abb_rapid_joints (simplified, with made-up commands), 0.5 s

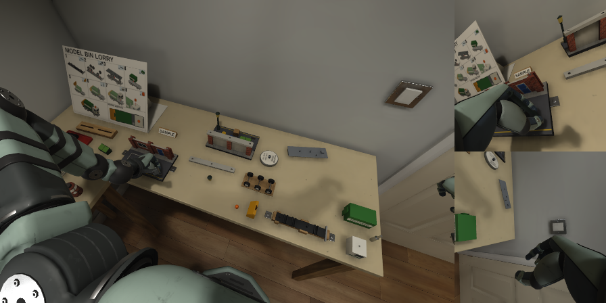R joints 158 21 -27 124 -13 15 -69, 475 -397 1111, 21 -42 -88, 90 43 1, 15, tips 13 20 105, 13 59 105, 5 36 63, -9 34 55. L joints 126 59 -17 116 -21 32 -34, 397 410 897, 14 -24 -96, -86 -50 0, 4, tips 13 -26 104, 13 -48 105, 5 -37 59, -8 -34 53. Torso joints 845. Base. Head 21 55. Camera 122 26 1568, 54 20 -82, 35 -94 0
T_ROB_R: MoveAbsJ [157.8,21.4,-26.6,124.5,-13.4,15.0,-69.0], v10, fine, tool0;
T_ROB_R: g_MoveTo 14.8;
T_ROB_R: Set_thumb [12.7,20.2,104.6];
T_ROB_R: Set_index [13.1,58.7,105.4];
T_ROB_R: Set_middle [5.3,36.4,62.5];
T_ROB_R: Set_ring [-8.5,34.1,55.2];
T_ROB_L: MoveAbsJ [125.6,58.5,-17.3,115.8,-20.6,32.1,-33.7], v10, fine, tool0;
T_ROB_L: g_MoveTo 3.6;
T_ROB_L: Set_thumb [12.8,-26.3,104.4];
T_ROB_L: Set_index [13.4,-48.3,105.3];
T_ROB_L: Set_middle [5.3,-36.8,59.5];
T_ROB_L: Set_ring [-8.5,-33.8,52.9];
Set_torso [845.0];
Set_base [0.0,0.0,0.0];
Set_head [20.7,54.5];

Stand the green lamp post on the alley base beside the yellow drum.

T_ROB_R: g_MoveTo 14.4;
T_ROB_R: Set_thumb [12.6,19.7,104.5];
T_ROB_R: Set_index [13.0,57.9,105.4];
T_ROB_R: Set_middle [5.2,36.5,62.7];
T_ROB_R: Set_ring [-8.5,34.0,55.3];
T_ROB_L: MoveAbsJ [124.9,58.5,-16.6,115.7,-20.4,32.6,-33.7], v10, fine, tool0;
T_ROB_L: g_MoveTo 0.0;
T_ROB_L: Set_thumb [13.3,-30.9,103.4];
T_ROB_L: Set_index [14.3,-43.5,104.2];
T_ROB_L: Set_middle [4.9,-36.8,58.9];
T_ROB_L: Set_ring [-8.5,-34.7,52.0];
Set_base [0.0,0.2,0.0];
